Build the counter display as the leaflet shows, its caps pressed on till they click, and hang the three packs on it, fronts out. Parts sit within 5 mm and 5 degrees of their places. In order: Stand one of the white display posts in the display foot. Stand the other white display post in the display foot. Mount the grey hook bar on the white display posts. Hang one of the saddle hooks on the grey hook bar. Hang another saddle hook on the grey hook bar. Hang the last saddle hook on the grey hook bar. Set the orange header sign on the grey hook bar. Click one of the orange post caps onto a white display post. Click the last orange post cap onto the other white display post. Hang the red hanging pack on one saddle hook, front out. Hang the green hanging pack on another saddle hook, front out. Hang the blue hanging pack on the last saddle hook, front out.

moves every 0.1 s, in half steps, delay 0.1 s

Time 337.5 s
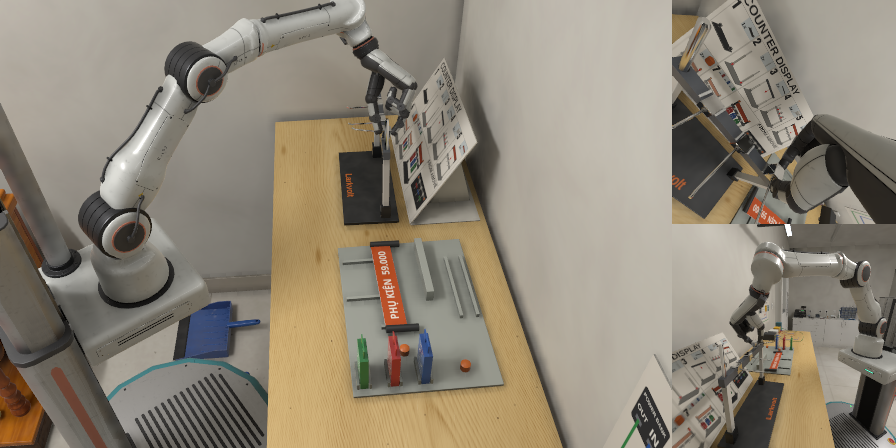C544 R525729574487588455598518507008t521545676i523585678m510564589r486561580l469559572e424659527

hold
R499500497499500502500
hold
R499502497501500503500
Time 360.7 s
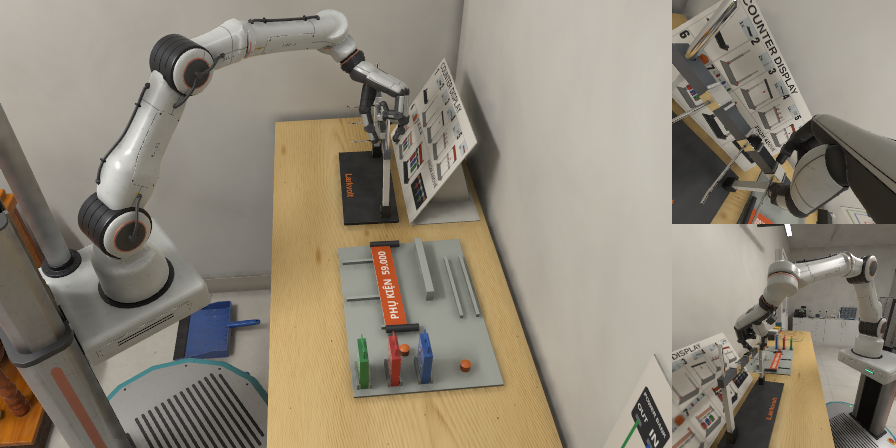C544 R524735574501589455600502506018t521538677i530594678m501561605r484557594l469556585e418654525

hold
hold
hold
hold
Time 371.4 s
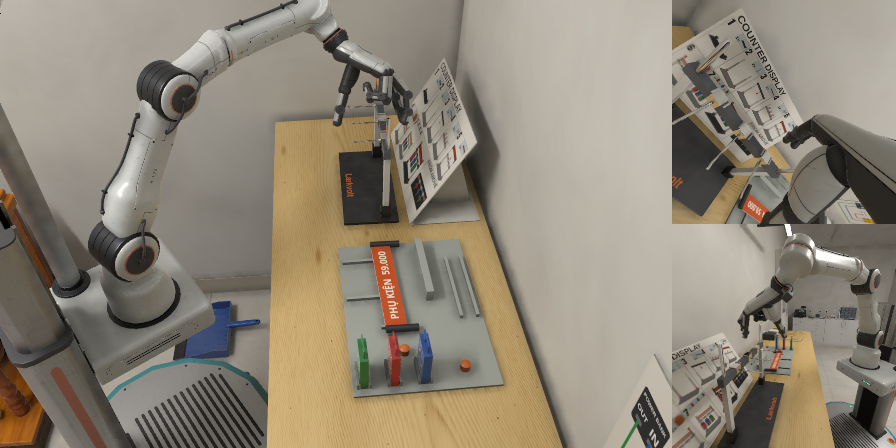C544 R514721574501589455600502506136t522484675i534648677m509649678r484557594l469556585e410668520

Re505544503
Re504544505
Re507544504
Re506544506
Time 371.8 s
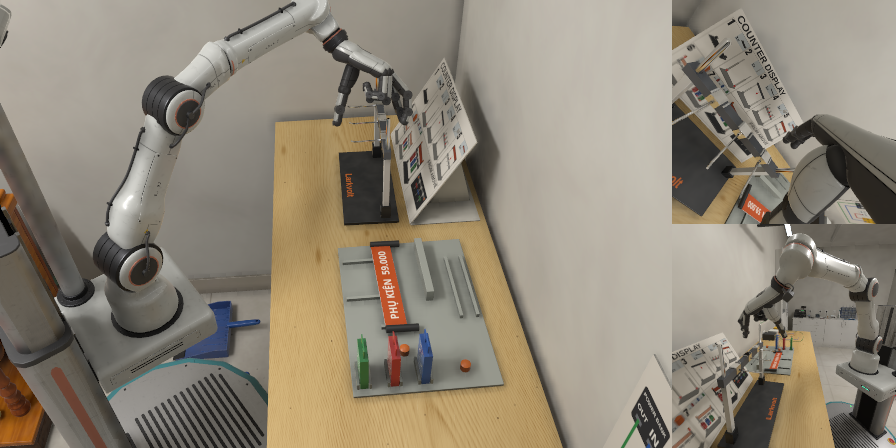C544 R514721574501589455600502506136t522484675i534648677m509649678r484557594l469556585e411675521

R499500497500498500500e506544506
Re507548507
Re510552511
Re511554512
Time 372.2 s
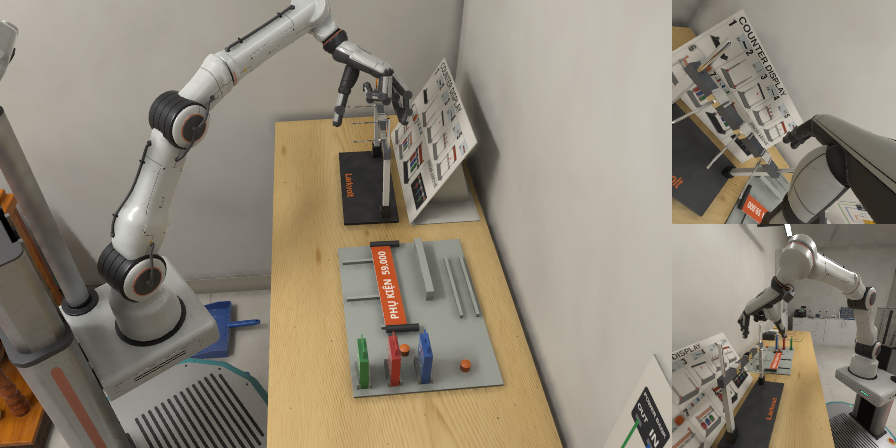C544 R514721574502589455600502507136t522484675i534648677m509649678r484557594l469556585e412687522

Re514556516
Re516558517
Re514552516
Re513544513
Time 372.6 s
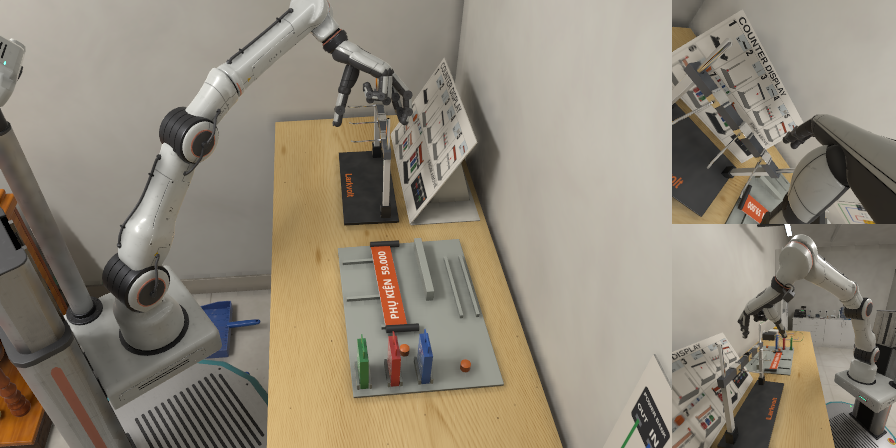C544 R514721574502589455600502507136t522484675i534648677m509649678r484557594l469556585e414696525

R499500497e511536512
Re511532512
Re510526511
R498500496
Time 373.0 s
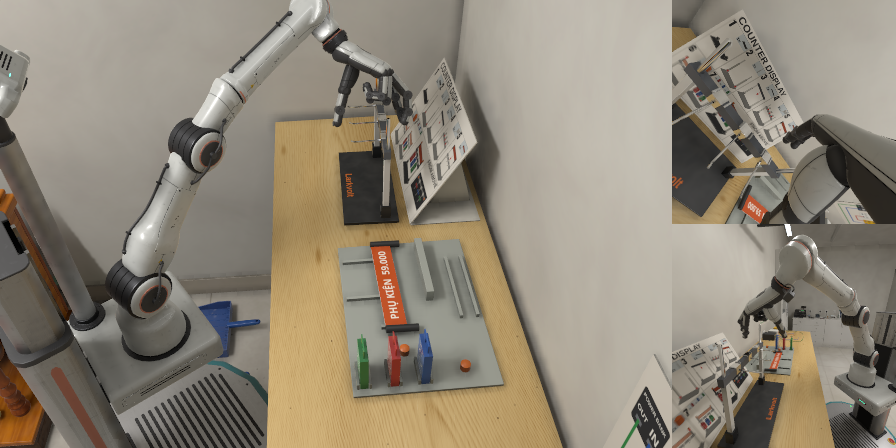C544 R514721574502589455600502507136t522484675i534648677m509649678r484557594l469556585e416704527

Re504510505
hold
hold
R499498497
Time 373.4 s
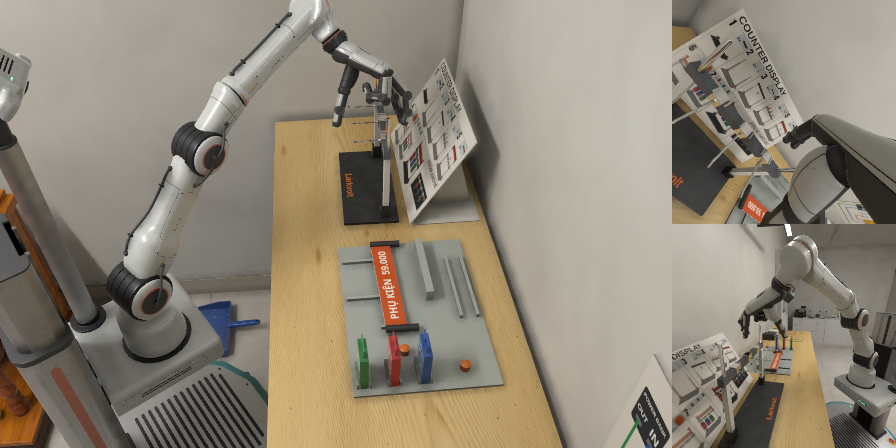C544 R514721574501589454600502507136t522484675i534648677m509649678r484557594l469556585e417707528

hold
hold
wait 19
R507488474508504503500t500508502i500497501m500498500
R516482444513508506500t500513502i500491501m500492500
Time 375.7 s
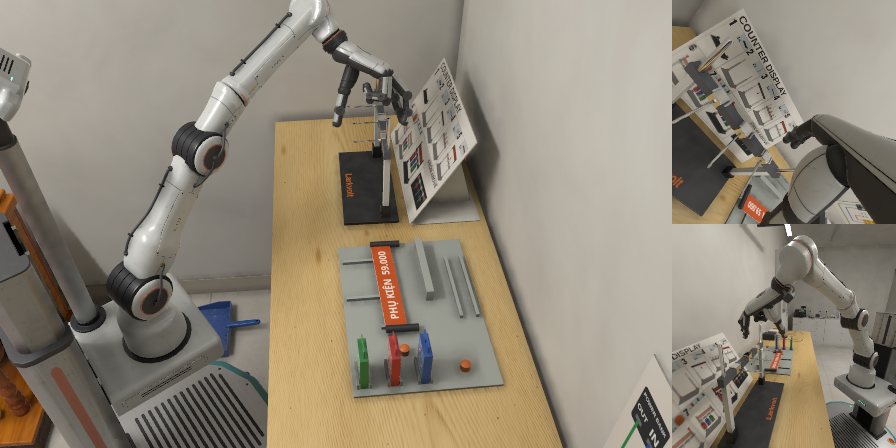C544 R515721573500590456600502506136t522486675i534647677m509649678r484557594l469556585e417706527

R522490412519508512500t500516501i500487501m500488500
R524508397522504514500t500512500i500490500m500488500
R521526391522500514500t499510499i500490499m500488500
R513544400523496512500t499512500i500490500m500488500
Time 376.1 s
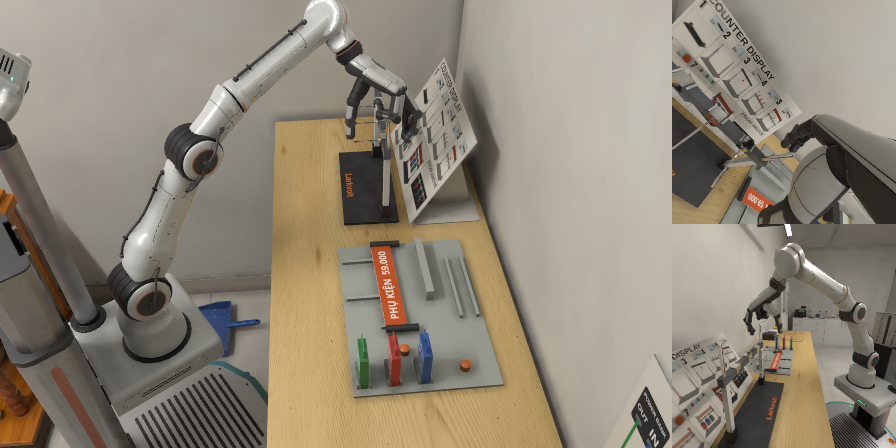C544 R519722555491594467599510503110t522503677i534633679m509636678r484557594l469556585e417700516

R508558408525494509500t500515500i500490500m500488500
R504566413525494506500t500513500i500488500m500488500
R502574417523496500500t500510500i500489500m500488500
R500576420520498494500t500502500i500489500m500488500
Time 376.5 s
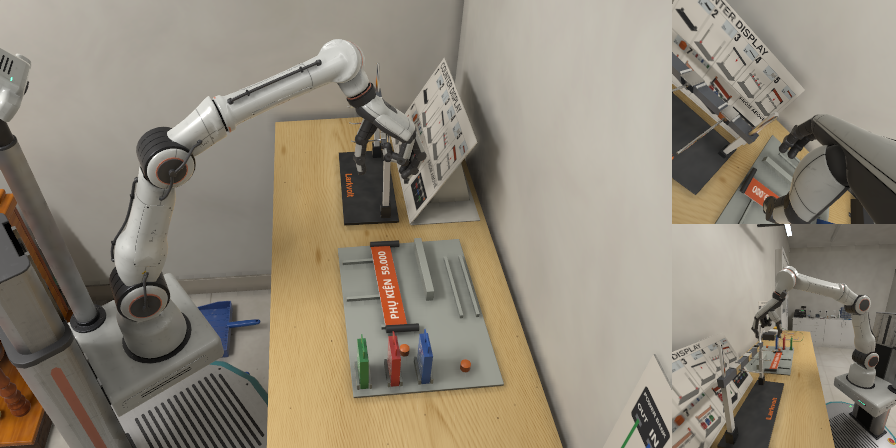C544 R520738535485598486598516511075t521521676i534616678m509617678r484557594l469556585e404689496

R497578421518500490500t500501500i500495500m500495500
R496580422516502489500t500502500i500495500m500495500
R497580425512504489500t500503500
R496582427508506486500t500501500m500498500r500500499
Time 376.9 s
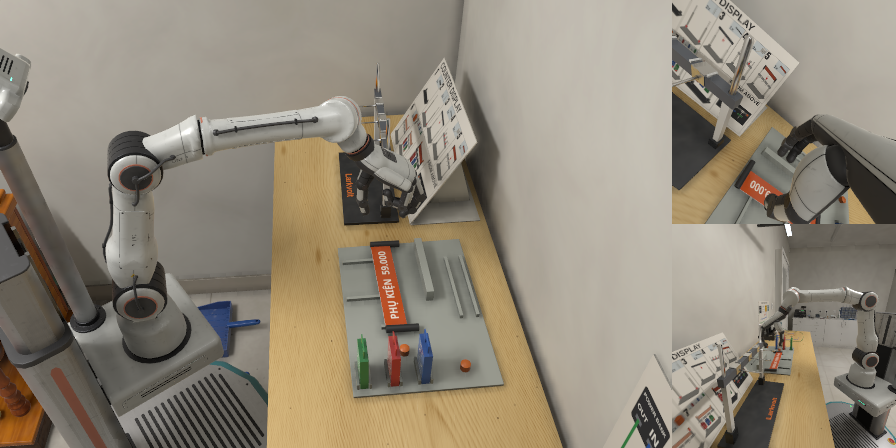C544 R520753521491599497599510512066t521522677i534610678m509610678r484557594l469556585e395686489

R497578437504508486500t501507499i500495499m500496499r500501497l501500497
R495576447500506488500t500501500i500500499m500499500r499500500l501500500
R496562469500504493500i500501500m500501500r500500501
R496546483r500500501
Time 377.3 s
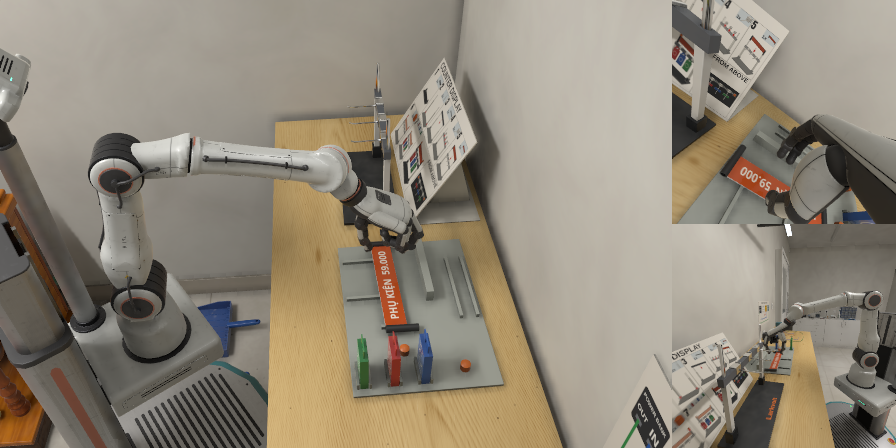C544 R520771509499600501600501507061t521525676i534608678m509608678r484557594l469556584e388685486

R499524494
hold
R498498499498500499500
R498498499
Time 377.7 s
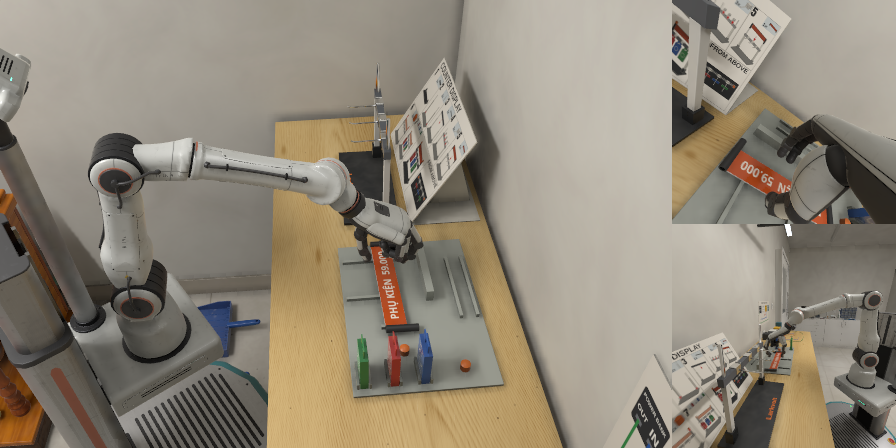C544 R520774508499600500600500507063t521525677i534608678m509609678r485557594l469556584e388685486

hold
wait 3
R499500502
hold
hold
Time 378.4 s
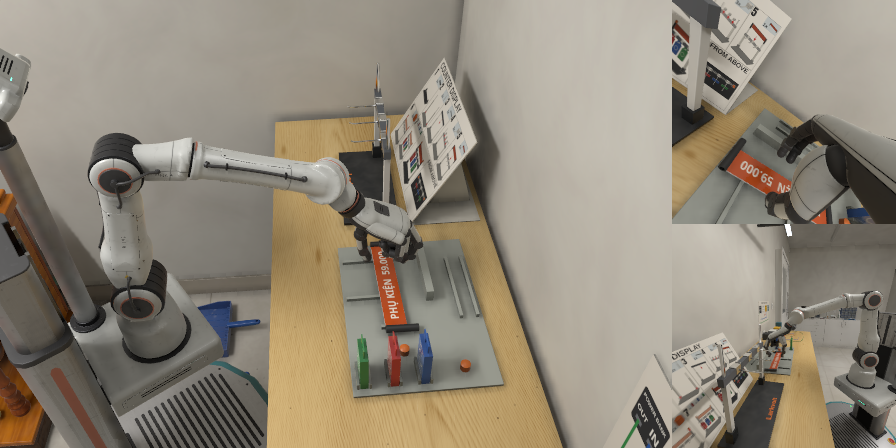C544 R520774508500600500600500507063t521524677i534608678m509609678r485557594l469556584e388685486

hold
R500520500501498498500
R502540501
R501546498500498500500
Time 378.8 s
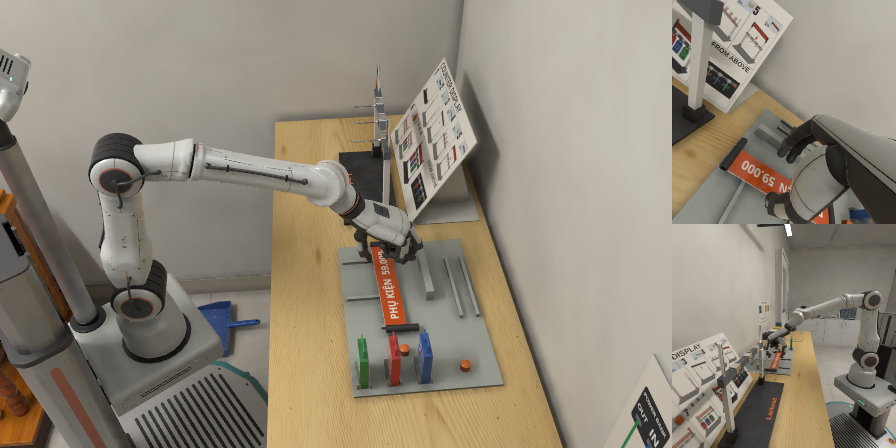C544 R520779508500600500600500508063t521524677i534608678m509609678r485557594l469556584e389685486

R501536498
R498530499
R497524501
R500512500
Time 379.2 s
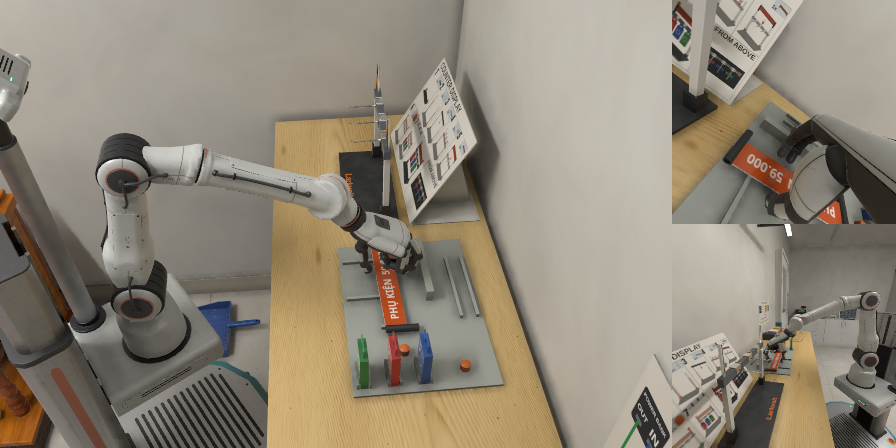C544 R521785508500600500600500508063t521524677i534608678m509609678r485557594l469556584e391685486

hold
R498498499
hold
hold
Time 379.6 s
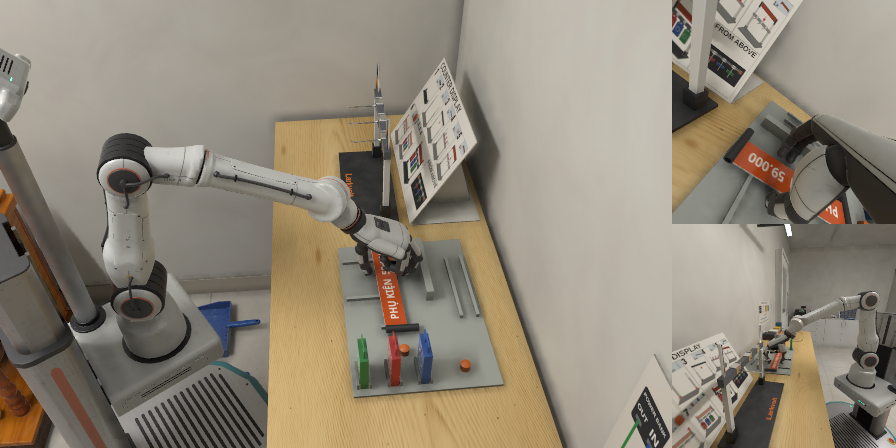C544 R521786508500600500600500508063t521524677i534608678m509609678r485557594l469556584e392685487

R500502500500498500500
R500508500
R498510499
R498508499
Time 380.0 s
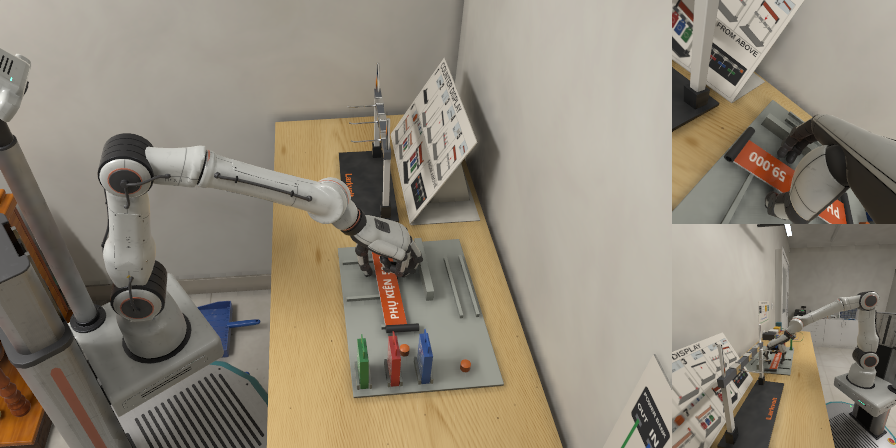C544 R521788508500600500600500509063t521524677i534608678m509609678r485557594l469556584e392685487

R498498499
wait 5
Rt500502500i500499500m500499500
Rt500505500i500495500m500495500
Rt500505500
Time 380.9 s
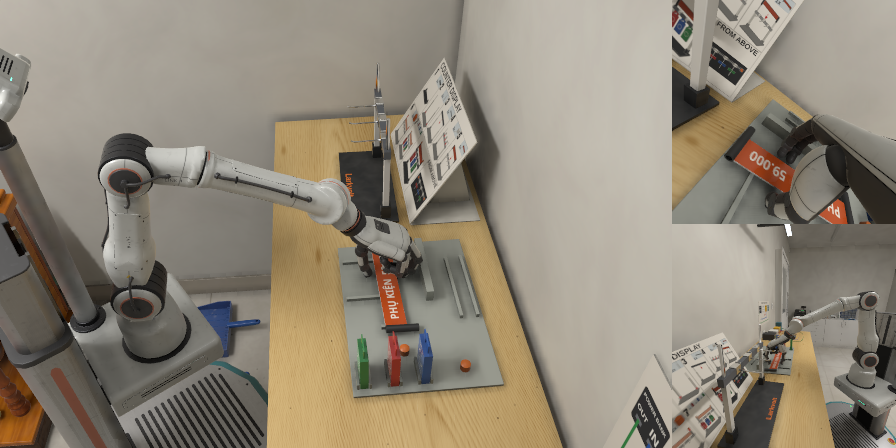C544 R521788508500600500600500509062t521525677i534608678m509609678r485557594l469556584e392685487

Rt500504500i500495500m500495500
Rt500504500i500495500m500496500
Rt500504500i500495500m500496500
Rt500504500i500495500m500496500
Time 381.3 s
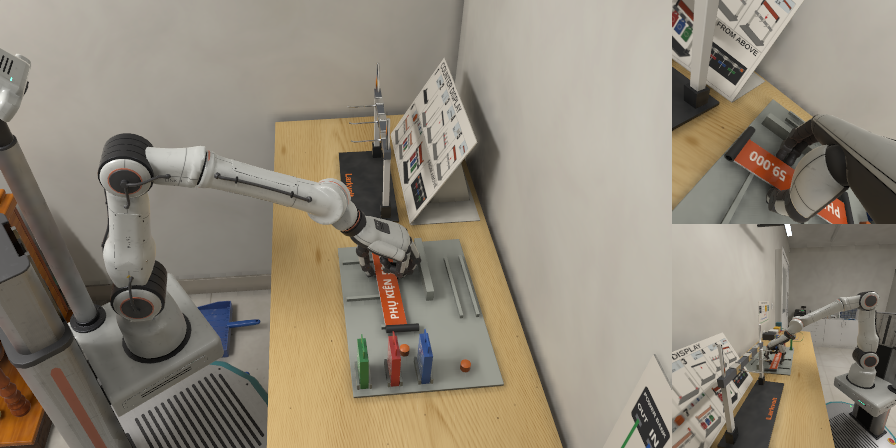C544 R521788508500600500600500509050t522530677i534601678m509602678r485557594l469556584e392685487

Rt500499500i500501500m500495500
Rt500507499i499496499m500498499
Rt501519496i499491498m500493498r501501496l501500497
Rt502530492i499486497m499489496r501500496
Rt502530492i499486497m499487496r501500496l501501496
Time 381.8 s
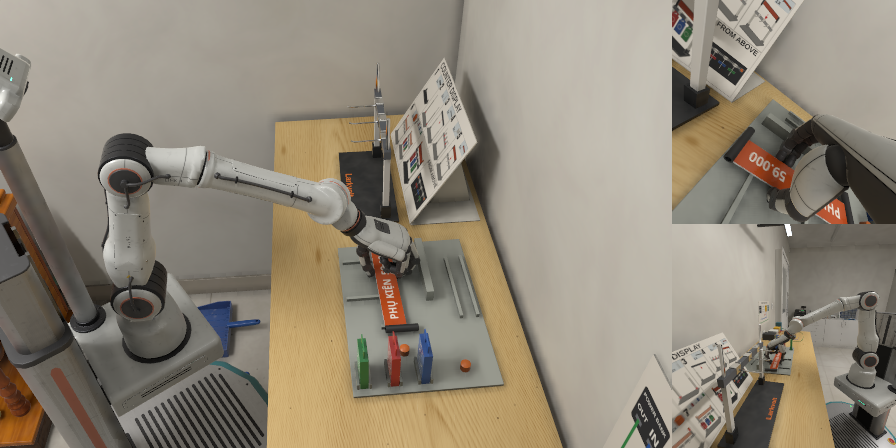C544 R521788508500600500600500509045t521533676i534599678m509599678r485557592l470556583e392685487

Rt503530492i498484496m499486495r500500496l501501496
Rr500500496
Rr500501496l501501497
Rr500501496l500501497
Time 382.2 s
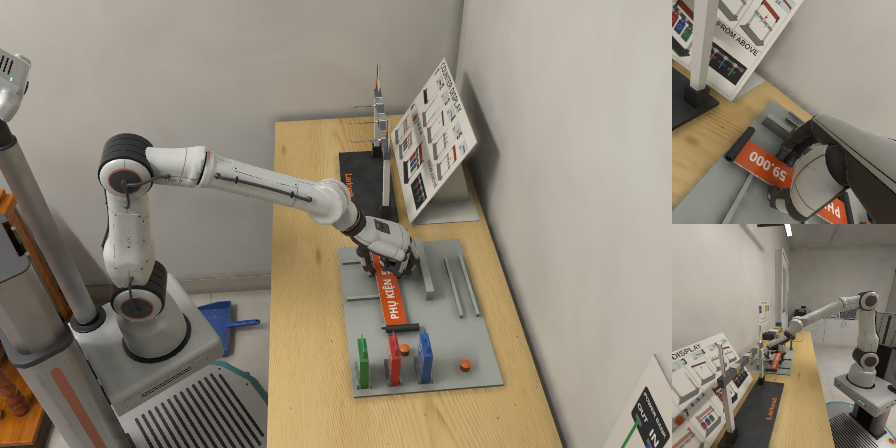C544 R521788508500600500600500509044t521534676i534599678m508599677r486557587l470557578e392685487

hold
Rr500501496l500501497
hold
hold
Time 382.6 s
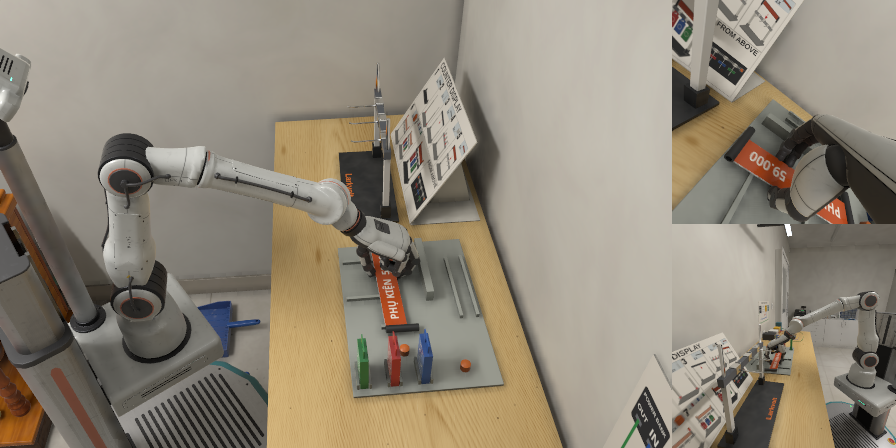C544 R521788508500600500600500509044t521533676i534599678m508599677r486558583l469558575e392685487

R499472502r499502498l500501498
R499446502
R498426503497496498500
R496422507491490499500r500502499
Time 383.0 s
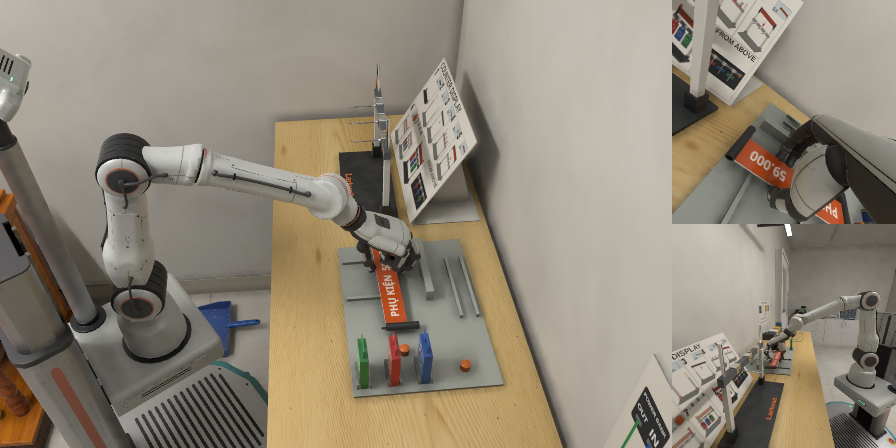C544 R521782508500600500600500509044t521533676i534598678m508599677r486560580l469560572e391685486

R494426513485480498500
R492436516478474498500
R492444521475470499500
R492448521476470497500
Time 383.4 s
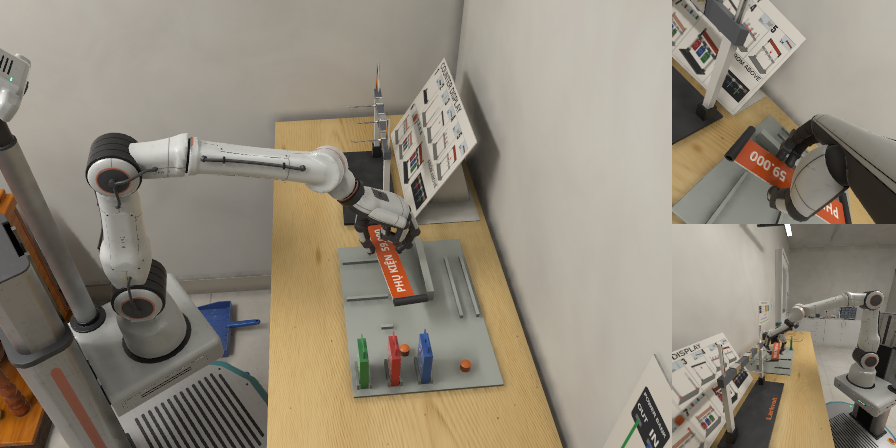C544 R520767510503599490597500522044t521533676i534598678m508599677r486561579l469560572e387685486

R492452521478470498500
R490456520477470500500
R489458521475472499500
R489456521476472497500
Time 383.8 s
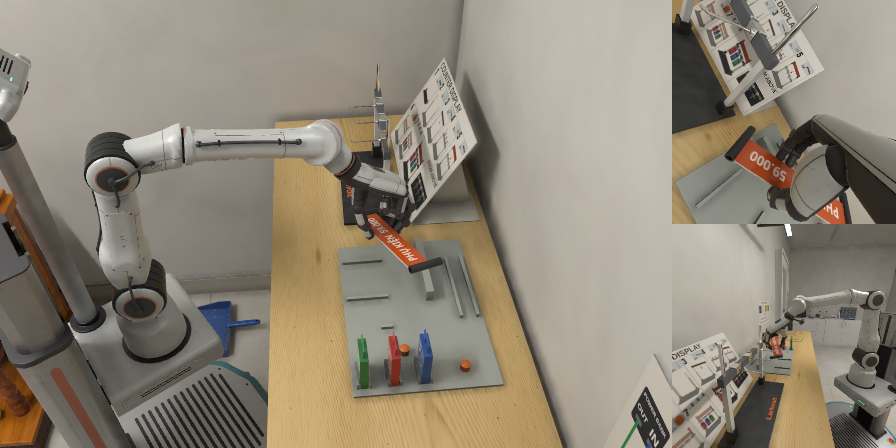C544 R518755514510595471589505546044t521533676i534598678m508599677r486561579l469560572e385684487

R489458521478472498500
R488458523477472500500
R488458523475470499500
R488456523475472499500
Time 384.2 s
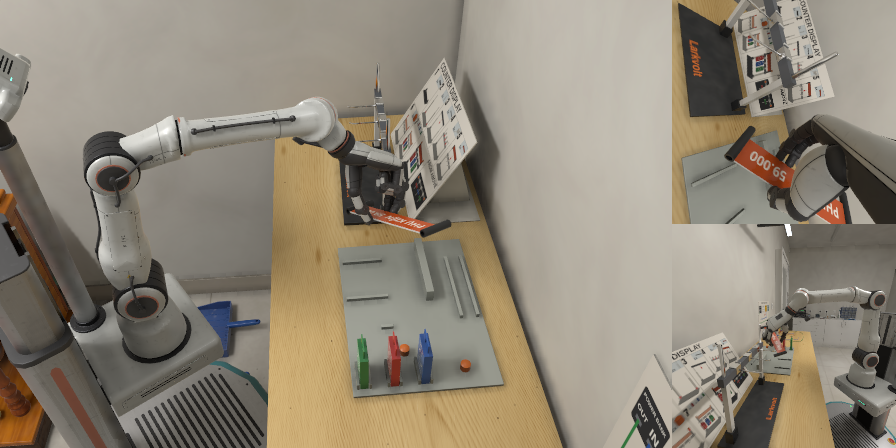C544 R517747518518589458579512560044t521533676i534598678m508599677r486561579l469560572e385684487

R487456525477472500500
R486458527477472500500
R486460527477472500500
R486458527475472499500
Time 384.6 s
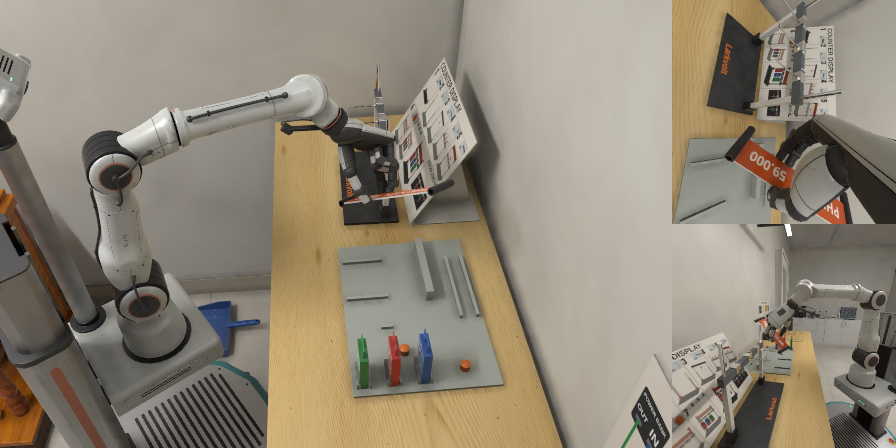C544 R515737523529580448564524573044t521533676i534598678m508599677r486561579l469560572e384684488

R486458527475472499500
R487458529477472500500
R487458529477472500500
R485460531477474500500
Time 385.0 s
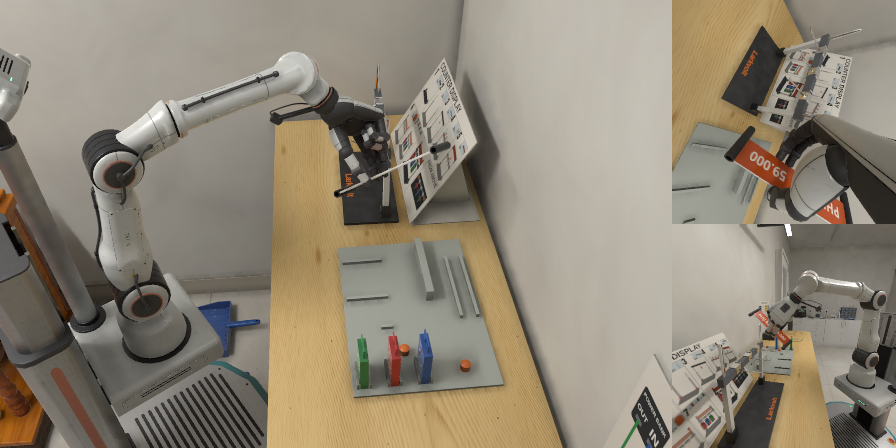C544 R513727530544568441545540580044t521533676i534598678m508599677r486561579l469560572e385685490

R487460532476474497500
R487462532476472497500
R489462533475470499500
R491464534477472500500
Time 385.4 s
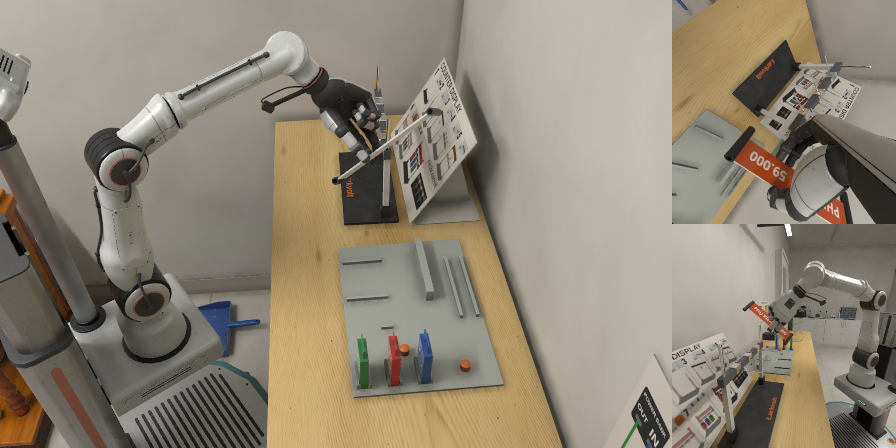C544 R511719537557557440531552579044t521533676i534598678m508599677r486561579l469560572e386685491

R491466537477472500500
R492468535475472499500
R494472536476472497500
R498472537476472497500
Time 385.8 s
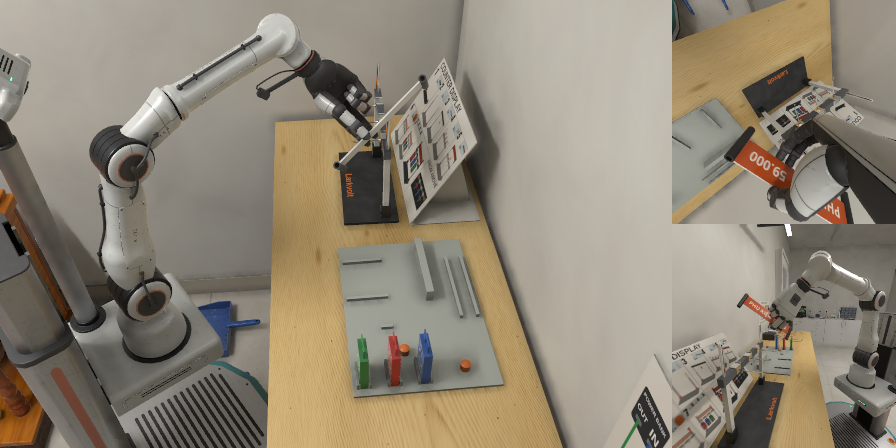C544 R510710546571544445513568572044t521533676i534598678m508599677r486561579l469560572e389685495

R498472537476472497500
R502474539476472497500
R503476537477472495500
R505480538477472495500
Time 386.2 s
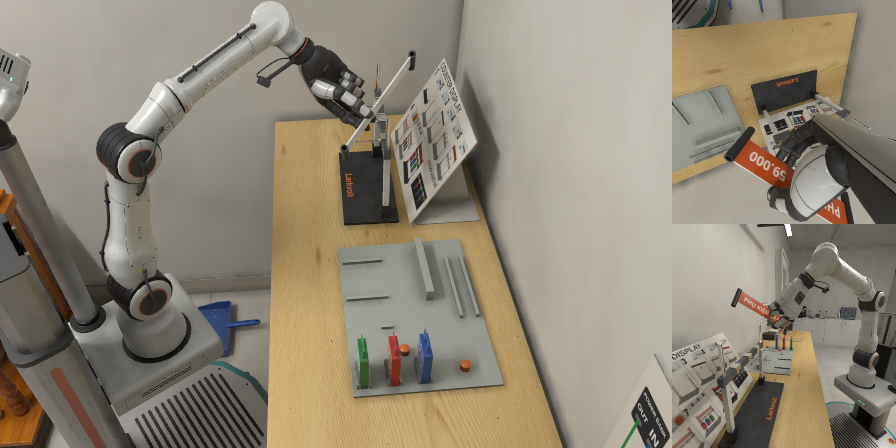C544 R511705554582534454501579561044t521533676i534598678m508599677r486561579l469560572e391686498

R507480538475472494500
R507482535477474495500
R505488519486484496500
R501494506
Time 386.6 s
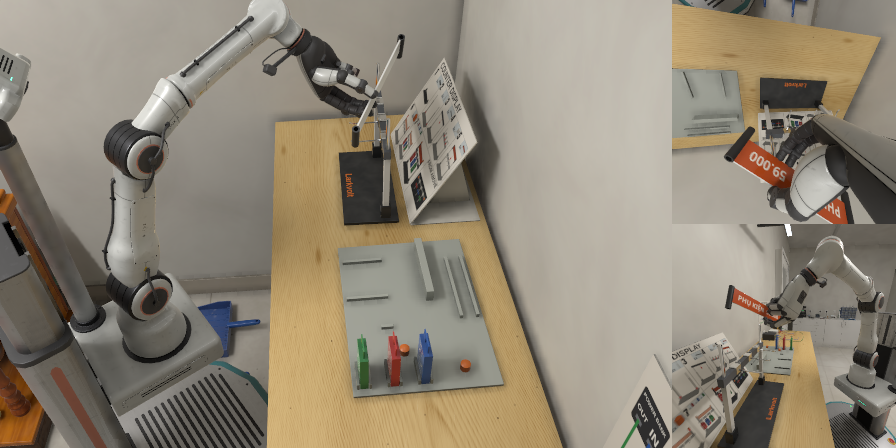C544 R513700564592524468492590544044t521533676i534598678m508599677r486561579l469560572e393687502

hold
hold
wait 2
R499498494
hold
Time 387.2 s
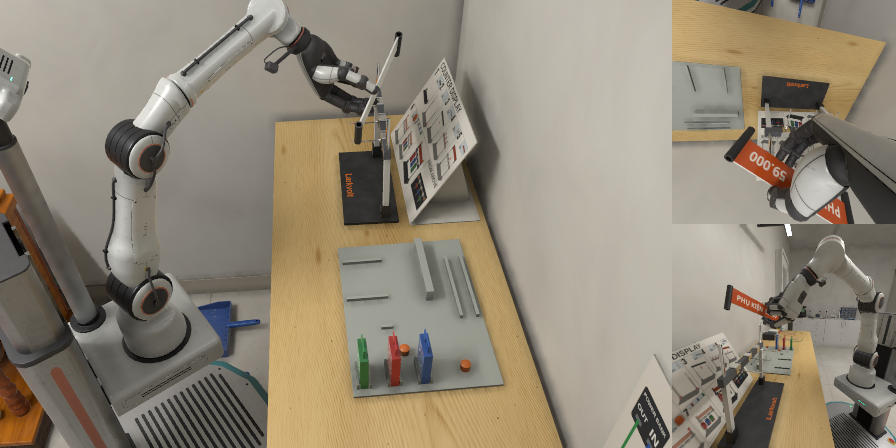C544 R513700565592523468493590543044t521533676i534598678m508599677r486561579l469560572e393687502

hold
hold
R503492514489488498500
R509486531480476495500
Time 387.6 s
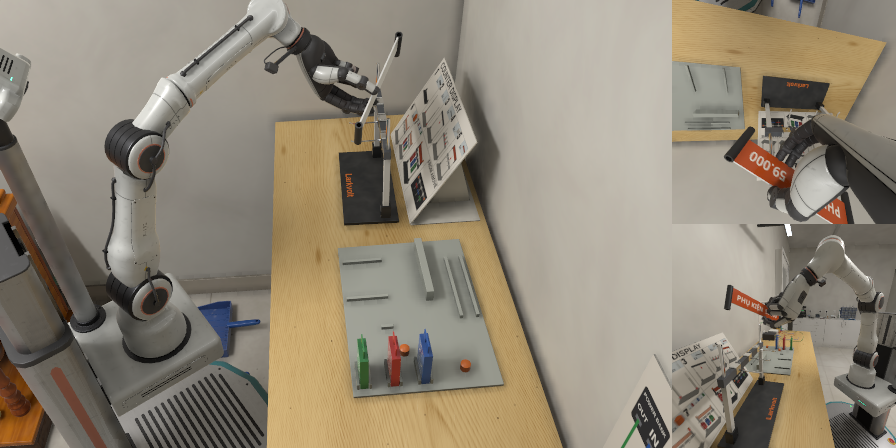C544 R513699566593521471492591540044t521533676i534598678m508599677r486561579l469560572e393688503

R511486540476474492500
R513488539475474491500
R513488539475472491500
R513492539474474493500
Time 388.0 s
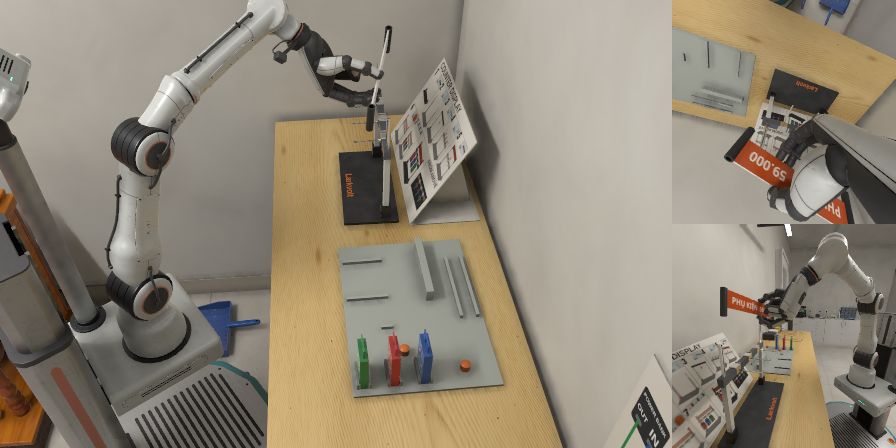C544 R516696575598513485490597523044t521533676i534598678m508599677r486561579l469560572e395689506

R513494536475476491500
R512500533478478491500
R510508522484482492500
R506512513489488495500
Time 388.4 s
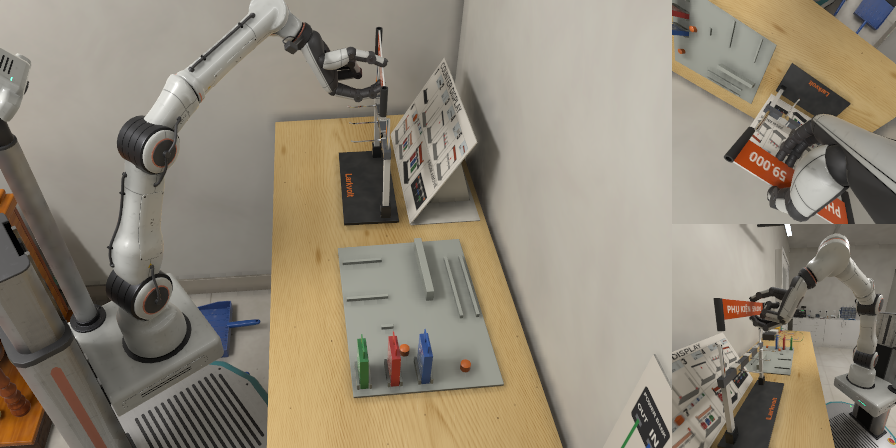C544 R519697584600506502494600502044t521533676i534598678m508599677r486561579l469560572e396690509

R501508506
hold
R499496497
hold
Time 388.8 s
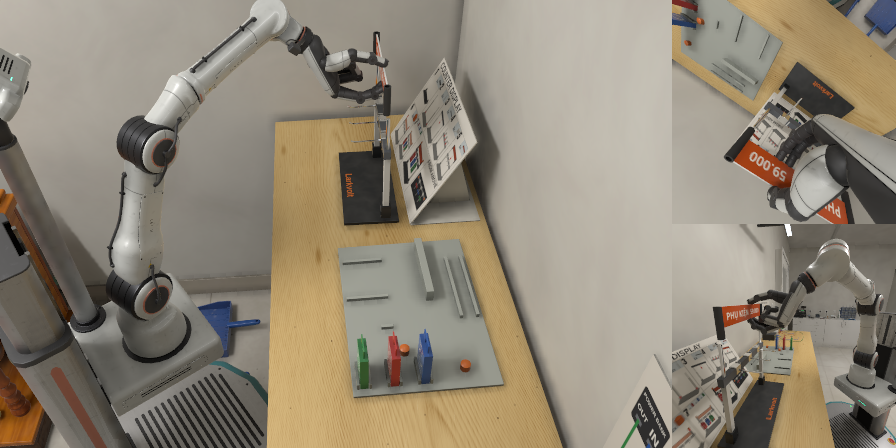C544 R520698585600505504495600500044t521533676i534598678m508599677r486561579l469560572e396690510

hold
hold
R503506499
R506514501501502498500
R506512501
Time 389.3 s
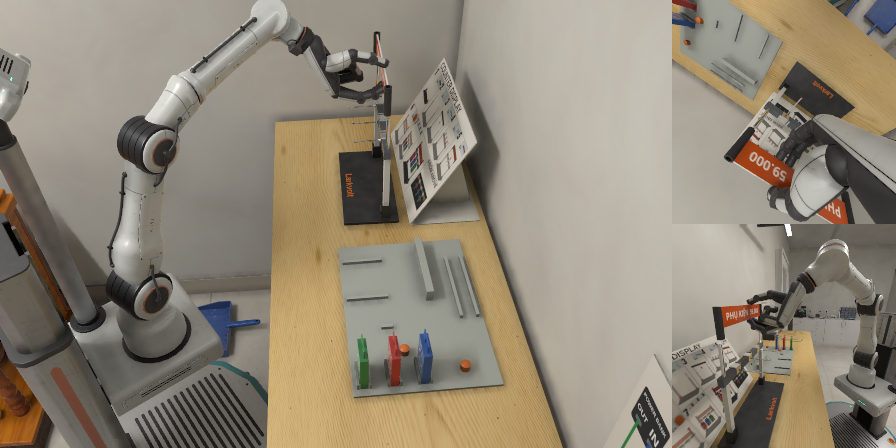C544 R521699586600505504495600500044t521533676i534598678m508599677r486561579l469560572e397690510

hold
hold
hold
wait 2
R499502497502500501500
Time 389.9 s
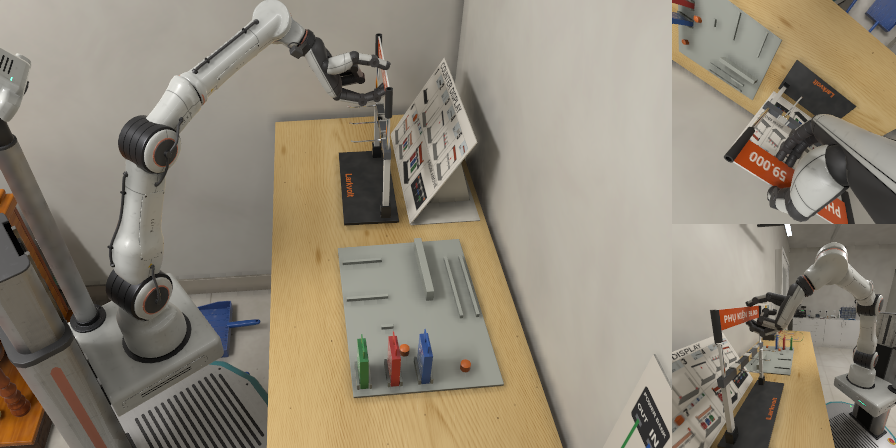C544 R521700586600504503496600500044t521533676i534598678m508599677r486561579l469560572e397690510

R499506497
R499508497
R499508497500498500500
R499508497
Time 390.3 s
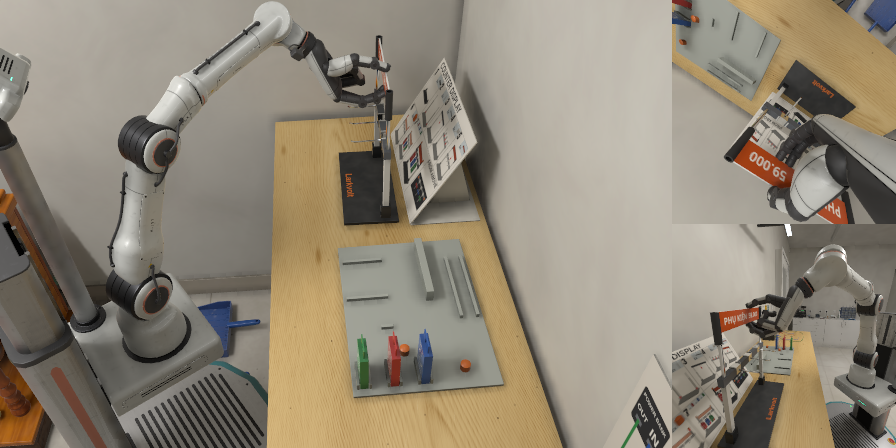C544 R521702586600505503495600500044t521533676i534598678m508599677r486561579l469560572e397690510

R498506496
R498506496
R499506497
R499504497
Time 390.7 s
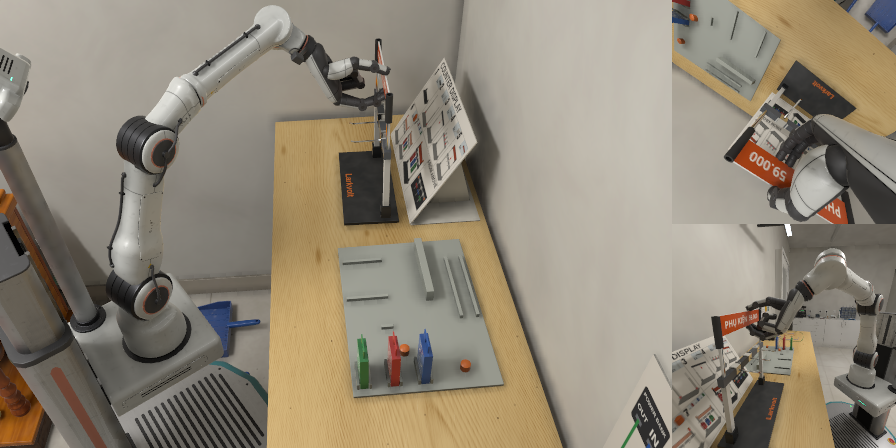C544 R521704586600505504495600500044t521533676i534598678m508599677r486561579l469560572e396690509

hold
hold
hold
R498520496
R498544496
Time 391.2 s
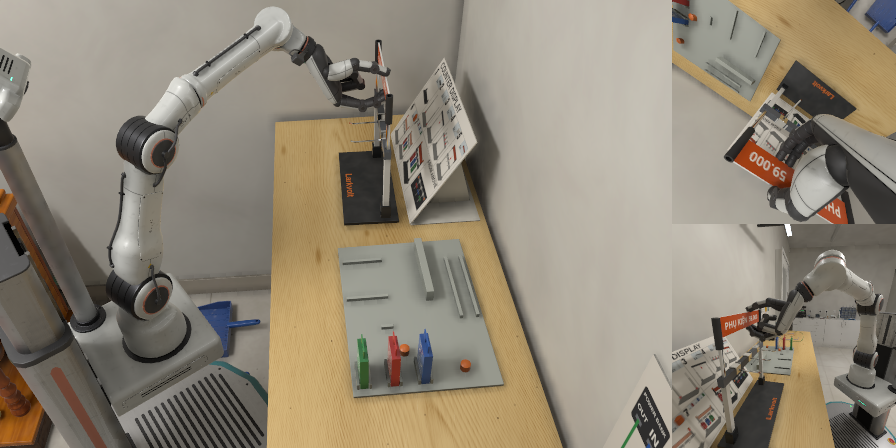C544 R521705586600505504495600500044t521533676i534598678m508599677r486561579l469560572e396690509

R499554497
R499550497
R498540496
R498526496
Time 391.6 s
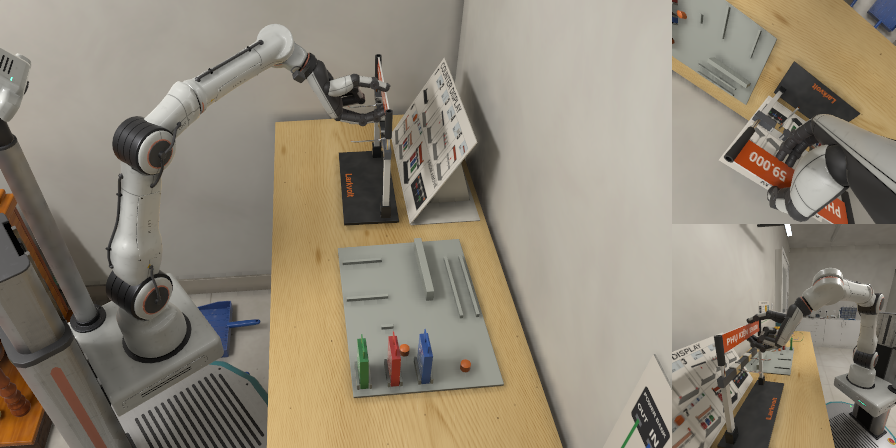C544 R521717586600505504495600500044t521533676i534598678m508599677r486561579l469560572e395689507

R499510497
R499502497
hold
hold
hold
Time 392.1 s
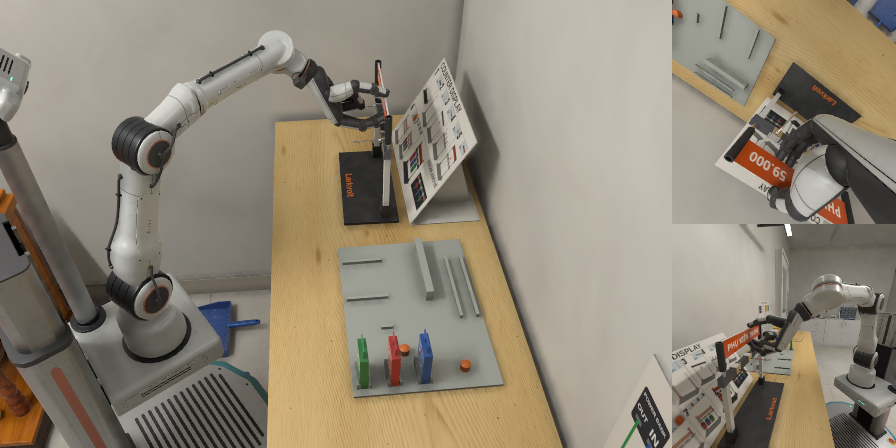C544 R521719586600505504495600500044t521533676i534598678m508599677r486561579l469560572e395689507

hold
R499496497501502498500t502529493i498483496m500486496
hold
hold
hold
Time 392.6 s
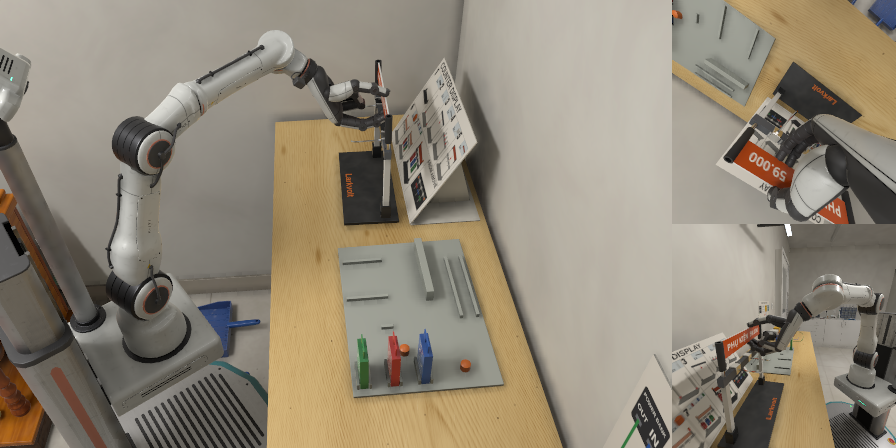C544 R521719586600504503496600501044t521533676i534598678m509599677r486561579l469560572e395689507

Rt502523495i498488497m500490497
Rt501508499i499496499m500496499
Rt500499500i500501500m500501500
Rt500499500i500501500
Rt500499500i500502500m500502500
Rt500498500i500502500m500502500
Rt500497500i500503500m500503500
Ri500503500m500503500
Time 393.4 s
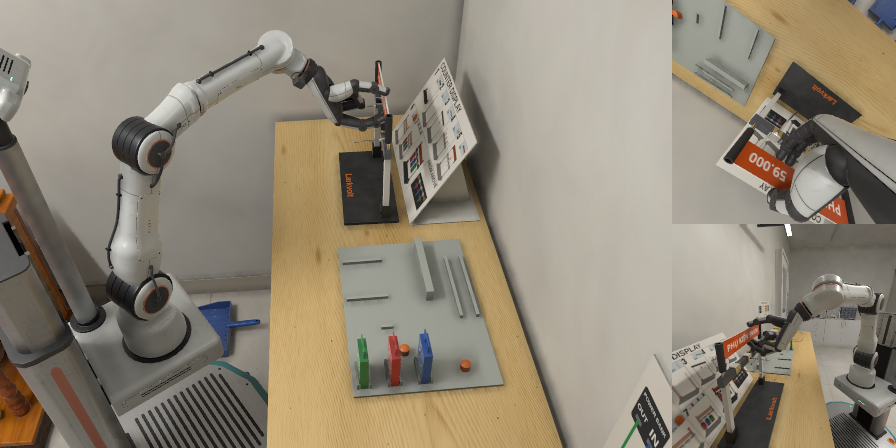C544 R521719586600504503496600501051t520530677i533602678m509603678r486561579l469560572e395689507

hold
hold
hold
hold
R476504497i500499500m499499499r501500500l499500500
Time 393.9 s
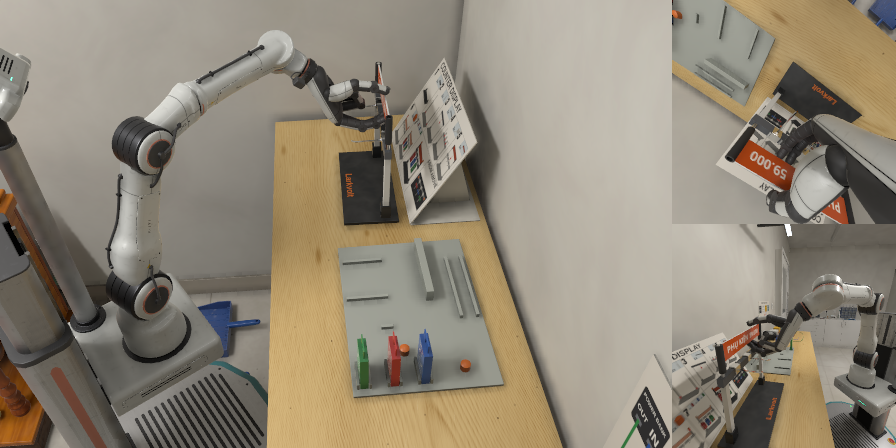C544 R521719586600504503496600501056t520528677i533604678m509605678r486561579l469560572e395689507

R454506495
R442498495
R452488494m500498500r499499502l501500502
R473490498t501501500m501499501r499496505l501499503
